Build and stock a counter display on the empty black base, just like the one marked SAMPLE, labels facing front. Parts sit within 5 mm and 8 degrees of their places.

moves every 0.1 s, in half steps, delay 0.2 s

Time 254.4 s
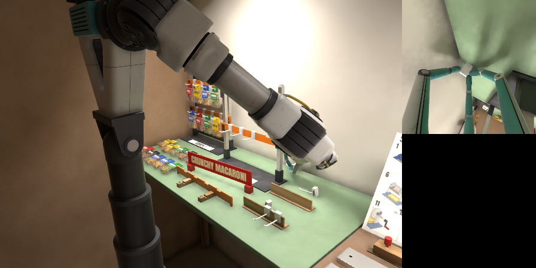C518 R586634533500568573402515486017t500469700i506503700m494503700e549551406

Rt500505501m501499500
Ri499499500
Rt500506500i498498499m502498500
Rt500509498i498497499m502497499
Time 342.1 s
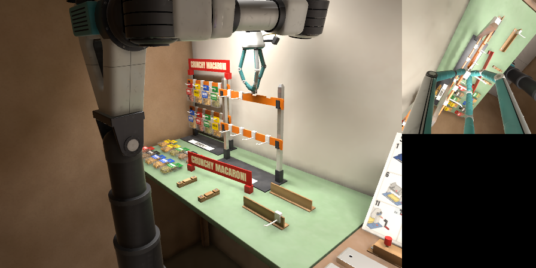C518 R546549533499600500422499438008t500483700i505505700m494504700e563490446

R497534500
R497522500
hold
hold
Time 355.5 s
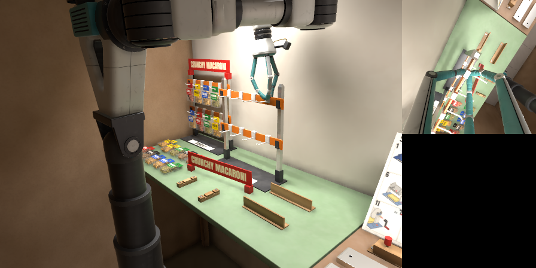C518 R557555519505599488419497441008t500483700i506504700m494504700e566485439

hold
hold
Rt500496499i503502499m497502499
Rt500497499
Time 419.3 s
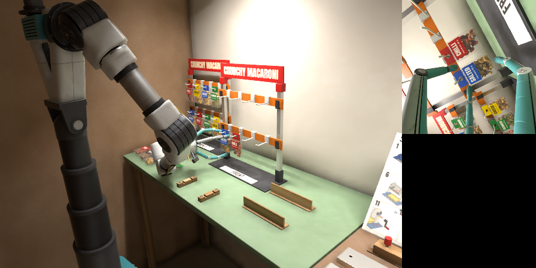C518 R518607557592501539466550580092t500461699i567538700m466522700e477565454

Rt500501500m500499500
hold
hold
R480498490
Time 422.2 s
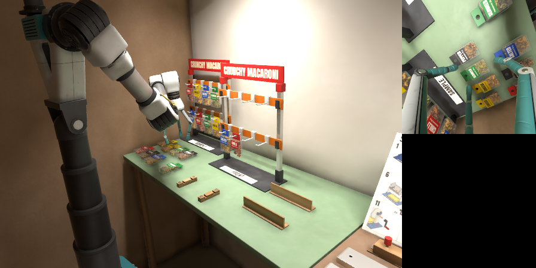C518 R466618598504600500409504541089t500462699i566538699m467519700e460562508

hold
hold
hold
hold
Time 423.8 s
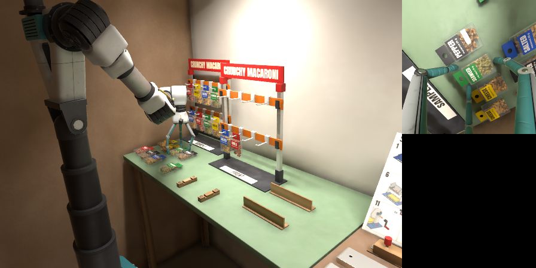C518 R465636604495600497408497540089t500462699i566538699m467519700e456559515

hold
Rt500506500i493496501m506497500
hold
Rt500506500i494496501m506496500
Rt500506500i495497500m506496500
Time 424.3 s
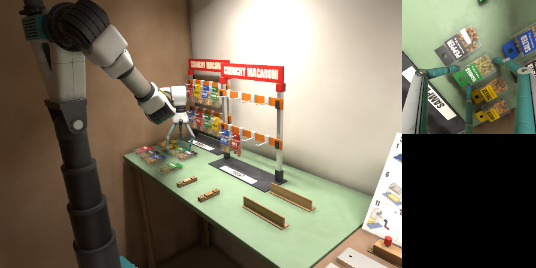C518 R464637604495600497408497540081t500466699i562536700m470517700e456559515

Ri493496500m506496499
Rt500506500i492496501m508496499
Rt500507499i492495501m508496498
Rt500508499
Rt500509498
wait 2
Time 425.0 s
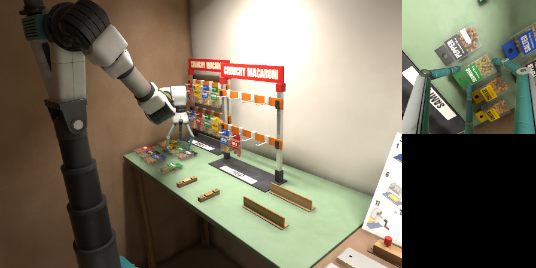C518 R464637604495600497408497540075t500470700i561535700m474516700e456559515

R497474500
R499452499
R500434494501500499500
R501430484503500494500
R502434467507500490500
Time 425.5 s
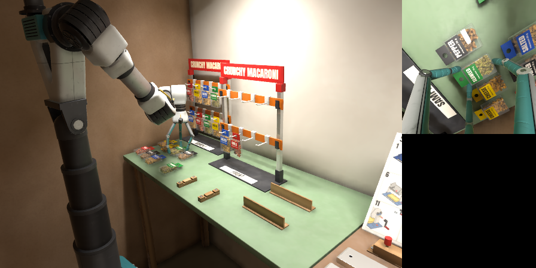C518 R464634604495600498408497540075t500470700i561536700m474516700e457559514

R507438447510500482500
R514436418518500473500
R521432393525500466500
R529428368530500457500
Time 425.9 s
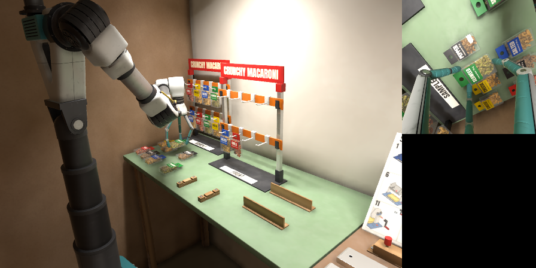C518 R466624600500600501408500540075t500470700i561536700m474516700e460562509

R539428355533500454500
R548436347534500453500e536520301
R559444347534500453500
R566454348534500453500
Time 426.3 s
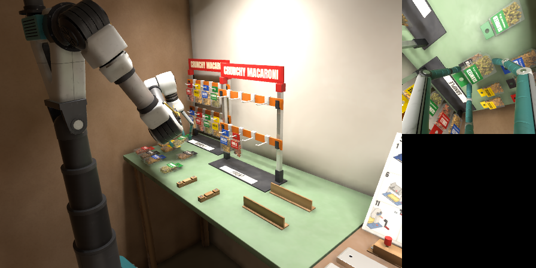C518 R472613583521596516410513541074t500471700i561536700m474516700e465569484

R574460349534500453500
R579468351534500450500
R585476356535500448500
R593490366538500445500
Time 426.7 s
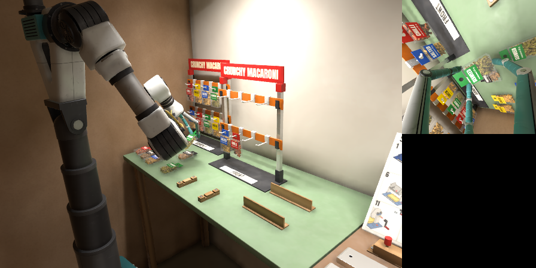C518 R484605560544583534415527545074t500471700i561536700m474516700e471568450

R596504377538498445500
R589516397535498451500
R580520416530496457500
R575520443525496466500
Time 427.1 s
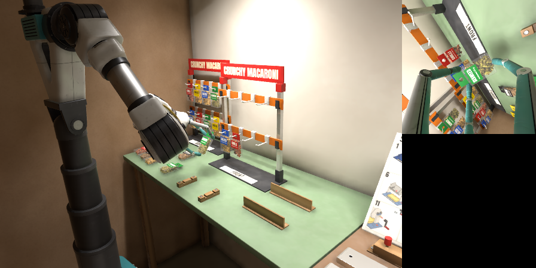C518 R501601539565560547425539553074t500471700i561536700m474516700e474554418

R574518462520496472500e516460474
R565514481513498479500e516476491
R555510493509500487500
R535504499
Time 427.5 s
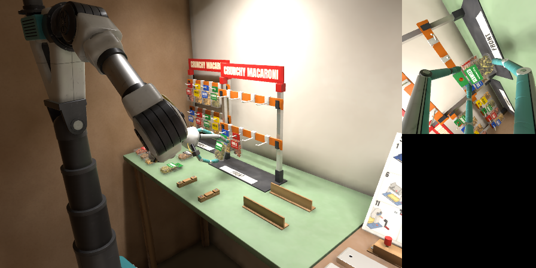C518 R515603528574537556433546559074t500471700i561536700m474516700e475544406

hold
hold
hold
hold
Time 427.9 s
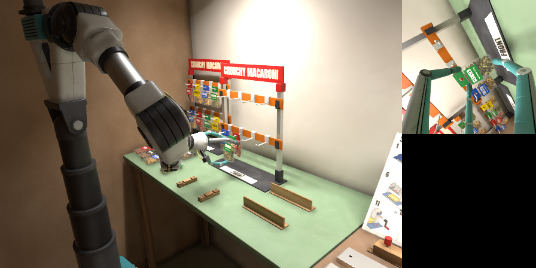C518 R522604527576531557436547560074t500471700i561536700m474516700e476543407

R512494489500494500500
R527492479500490500500
R541490469500484500500
R543492466500484503500
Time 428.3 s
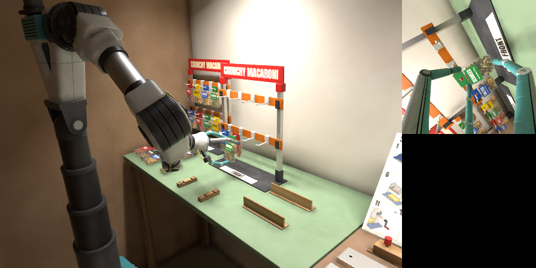C518 R523604527575531558435547560074t500471700i561536700m474516700e477542407

R538494472500486503500
R527496481500490500500
R518496492
R511498499
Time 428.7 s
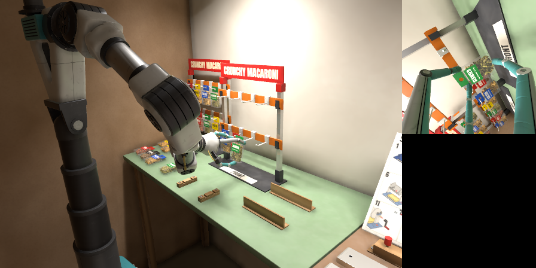C518 R530603522570531564430546555074t500471700i561536700m474516700e482532403

R510500507503498497500
R510504509504500496500
R513510512507500493500
R515512513509500487500
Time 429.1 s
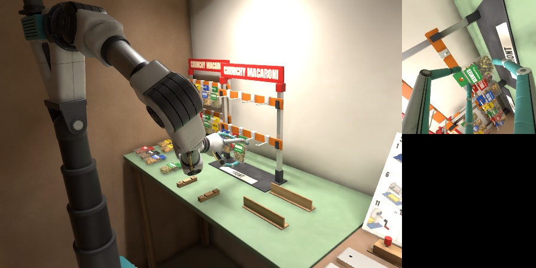C518 R532603522569530565429546553074t500471700i561536700m474516700e483529402

R518512516512500484500
R519512517513500482500
R522510520514500481500
R521510519514500481500
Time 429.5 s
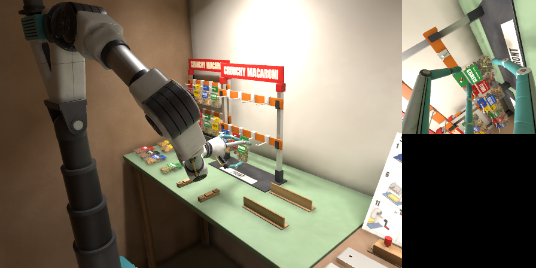C518 R536605525571522567433548556074t500471700i561536700m474516700e481535405

R519508517513500482500
R515508513510500485500
R508506509
hold
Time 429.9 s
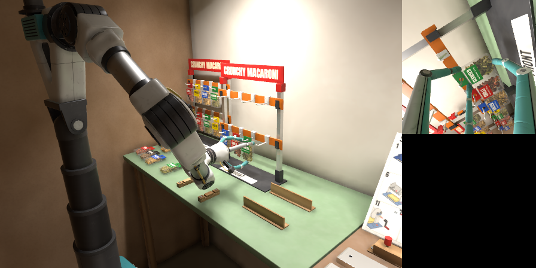C518 R539606527573510568438550560074t500471700i561536700m474516700e479542409

hold
hold
hold
Rt500494500i505503500m494503500
hold
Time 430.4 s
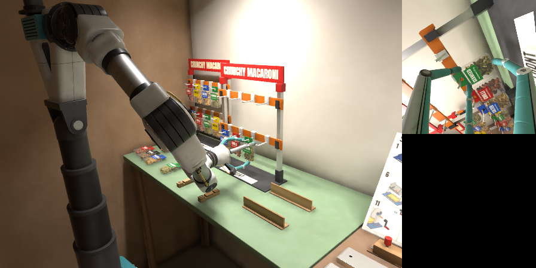C518 R540607528573506568439551561074t500471700i561536700m474516700e479545412

Rt500493500i506504499m494504500
Rt500493500i503502499m496503500
Rt500496500i501500500m498501500
Rt500499500i499499500m500499500
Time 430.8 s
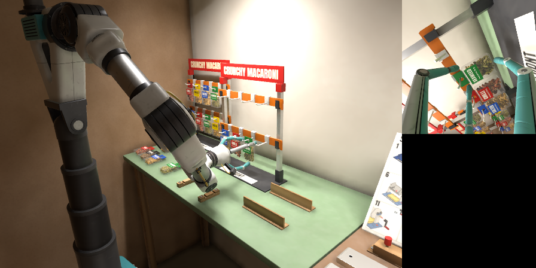C518 R540607528573506568439551561088t500464700i567539700m468519700e479545412

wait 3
R481496488
R463496475
R447494463
R440490460
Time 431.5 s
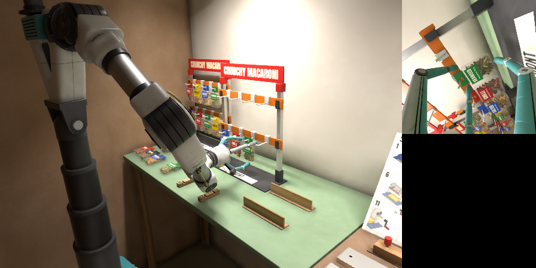C518 R540607528573506568439551561089t500462700i566538699m467519700e479544411

R437488465499500501500
R436488478496500504500
R429488498491500510500
R420488517485500516500
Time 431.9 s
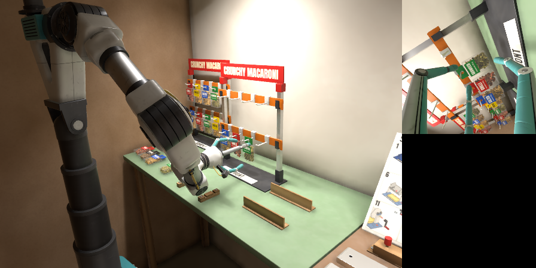C518 R532606522573507568439551561089t500462700i566538699m467519700e477542407

R399484541479500527500e489498488
R379482558471500536500e484512497
R364482574466502542500e475536513
R356486586463502545500e467566537
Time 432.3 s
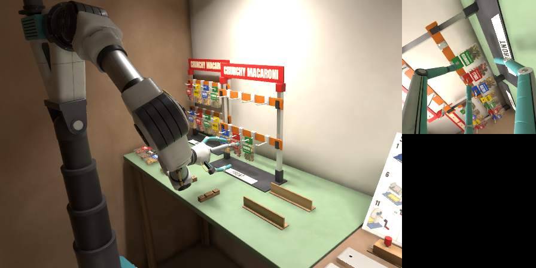C518 R520605523572517567435550557089t500462700i566538699m467519700e475540403

R360490600462502546500e463592572
R365496612462500546500
R374502626462500546500
R380506634463498545500
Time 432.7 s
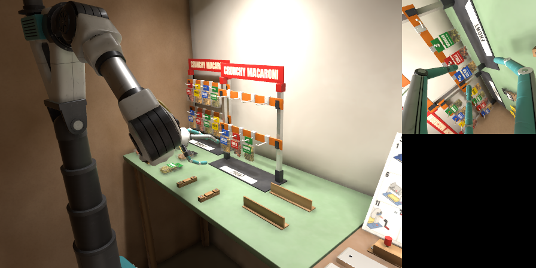C518 R499605535566545560425543550089t500462700i566538699m467519700e470549409

R388508644463500545500
R395508648463500545500
R401510653463500545500
R411512657462500546500
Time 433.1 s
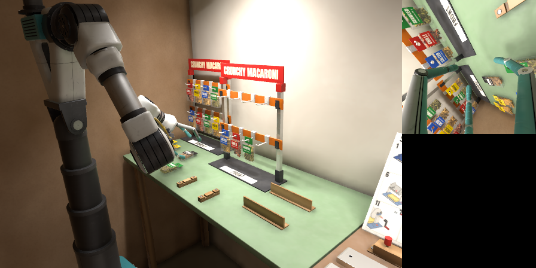C518 R480608554553570548416533544089t500462700i566538699m467519700e462569434

R421514660460502545500
R431518664460502545500
R444520667459502546500
R453524667462502546500
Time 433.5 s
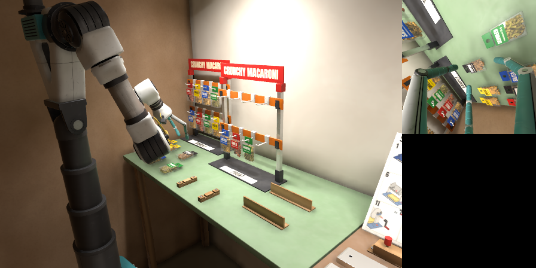C518 R465612578534589530410521539089t500462700i566538699m467519700e454576472

R463522655464502543500
R471522635470504537500
R479516605478504528500
R486512573484502521500
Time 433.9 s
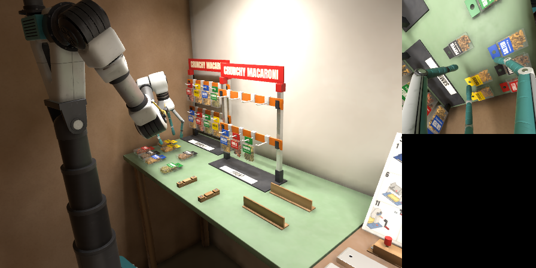C518 R456617603512599509407508537089t500462700i566538699m467519700e449567508

R492506542
R497502519497500506500
hold
hold
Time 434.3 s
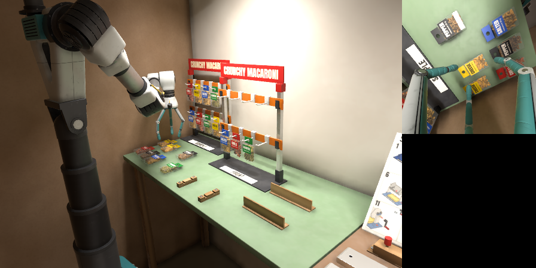C518 R452619616498600497407499538089t500462700i566538699m467519700e446553527

hold
R497498500
R497502500
R497516500
R496534499
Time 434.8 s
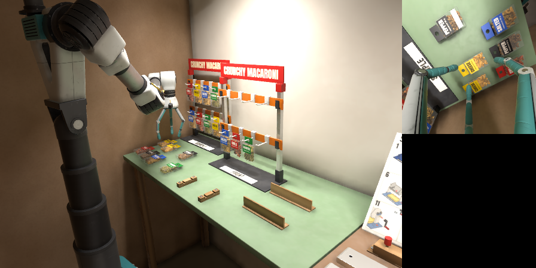C518 R452620617497600497407498538089t500462700i566538699m467519700e446553528

R496552499
R496560499501500501500
R496560499
R496556499
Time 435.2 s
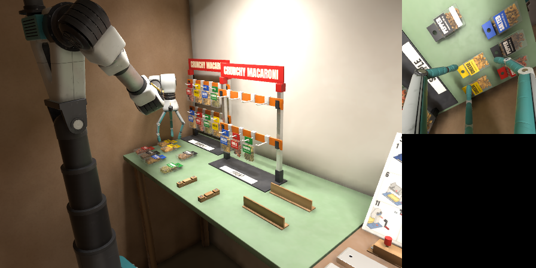C518 R452624617497600497408498538089t500462700i566538699m467519700e445553528

R494548497
R496540499
R497526497500500500500
hold
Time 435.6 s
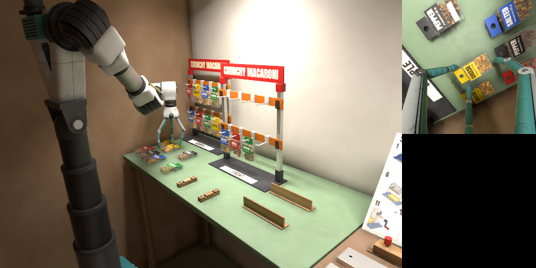C518 R452633617496600497407498538089t500462700i566538699m467519700e443553528

hold
hold
hold
Rt500506500i493496501m506496500
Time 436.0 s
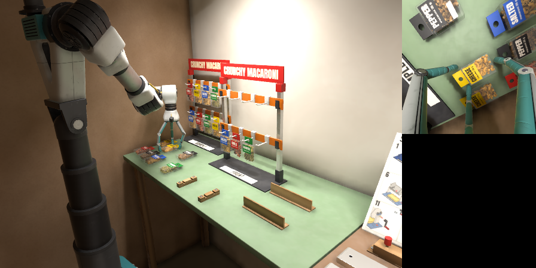C518 R452637617496600497407498538089t500462700i566538699m467519700e443553528

hold
Rt500506500i494496501m506496500
Rt500506500i495497500m506497499
Rt500506500i494496500m508497499
Rt500507499i493495500m509496498
Rt500508499i492495501
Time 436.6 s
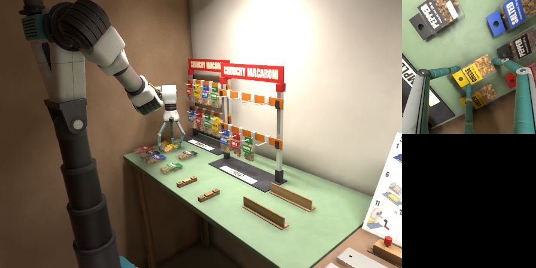C518 R452637617496600497407498538077t500468700i561535700m473515700e443553528

Rt500509498
Rt500509498m508495498
Rt500509498m507494498
hold
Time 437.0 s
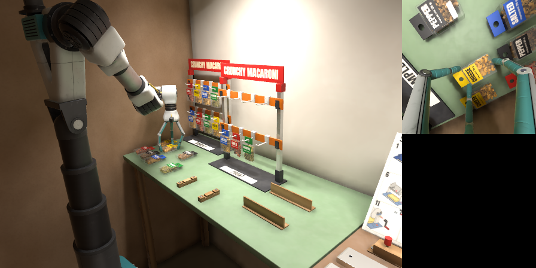C518 R452637617496600497407498538075t500470700i561535700m474516700e443553528

hold
R497474500
R497452500
R498438496501500499500
R501438487503500497500
R506446473504500493500
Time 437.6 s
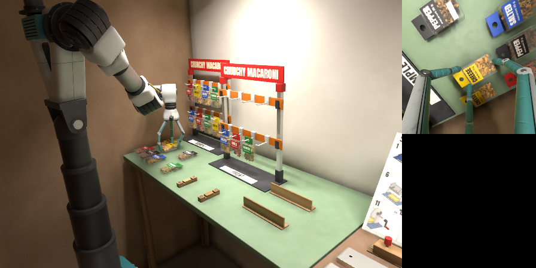C518 R452634617496600497407498538075t500471700i561536700m474517700e443553528

R512454457507500490500
R522460431512500484500
R529462405517500478500
R540460377522500469500
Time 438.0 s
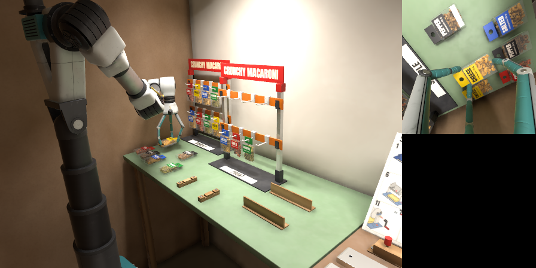C518 R453625614499600500407499538075t500471700i561536700m474517700e446557523

R547456360525502466500
R555456351525502463500
R561458348525502463500
R568462349526502465500
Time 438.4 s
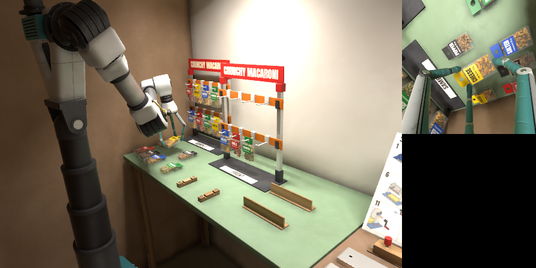C518 R460619598514598511408508539075t500471700i561536700m474517700e451569501

R574466351526502465500
R578468353525502466500
R581470355523500465500
R584472358523500465500e535456298
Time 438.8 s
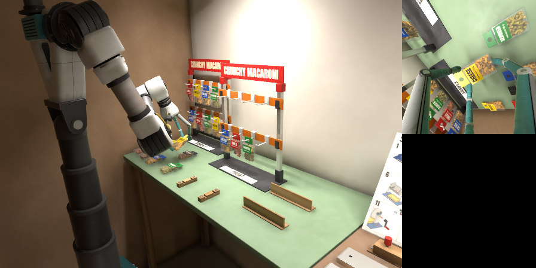C518 R472613575532591525411520542075t500471700i561536700m474517700e458575471

R586474359525500466500
R587476361525502466500
R590478363526502465500
R596484369528500463500
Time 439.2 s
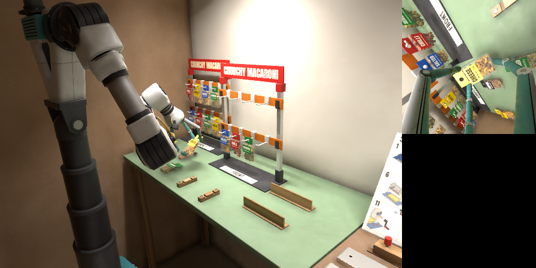C518 R487609553548580536416530546075t500471700i561536700m474517700e464570440

R600488373529500462500
R602494379530500460500
R597498388529498462500
R587502406525498466500e511406424
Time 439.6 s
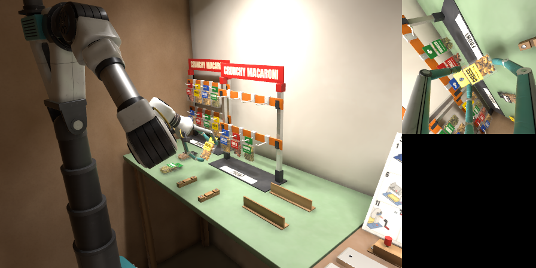C518 R504605532563563546424538552075t500471700i561536700m474517700e468553410

R576504423521498470500
R574504448517498475500
R573506466513500479500
R564504482510500485500
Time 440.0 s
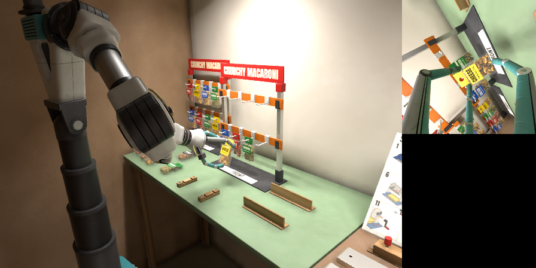C518 R520604517573542554431544558075t500471700i561536700m474517700e469537396

R553504494507500490500
R533502500505500494500
hold
hold
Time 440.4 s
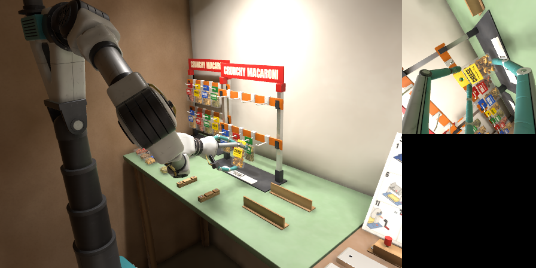C518 R531604513576532557435546561075t500471700i561536700m474517700e470535395

hold
hold
R514494491
R527492481
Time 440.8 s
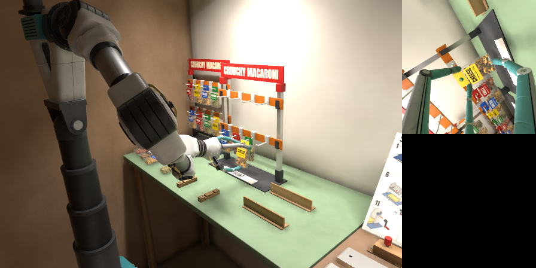C518 R533604513576530557436546561075t500471700i561536700m474517700e470536396

R539490471499500499500
R541490469
R535492475
R527492484
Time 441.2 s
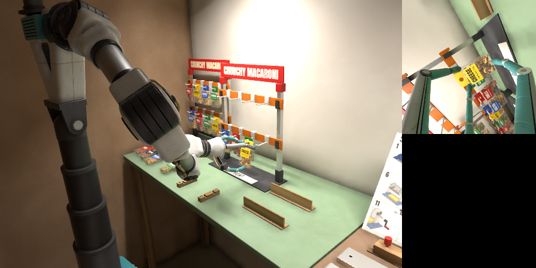C518 R538604510576530557436546561075t500471700i561536700m474517700e472533395

R518496495
R510500501
R509502505503500497500
R510506509503500494500
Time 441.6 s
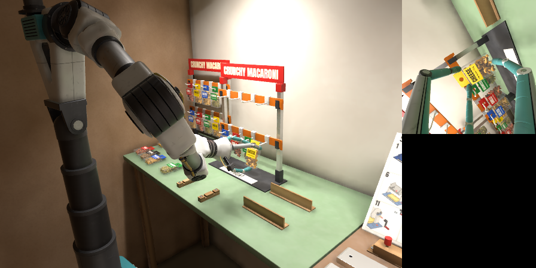C518 R542603507576530557436547561075t500471700i561536700m474517700e474529394

R513508512505500491500
R515512513509500487500
R519514514512500484500
R521514516513500482500
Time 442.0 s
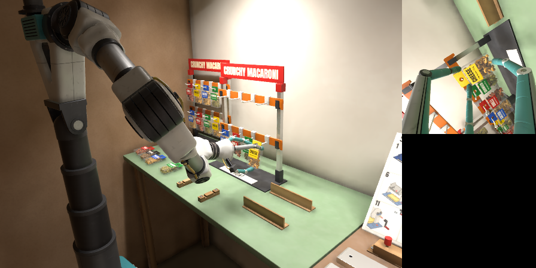C518 R545604508577526558438547562075t500471700i561536700m474517700e474532396

R522510520514500481500
R522508520514500481500
R521508519513500482500
R515510516510500485500
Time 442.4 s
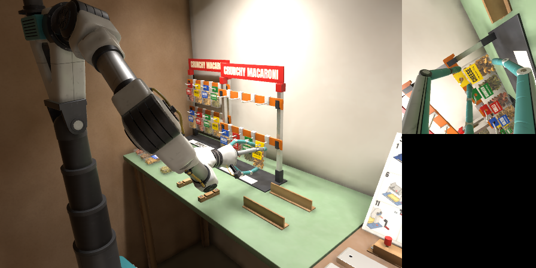C518 R549606511579514559442549566075t500471700i561536700m474517700e471540400

hold
hold
hold
R497498500
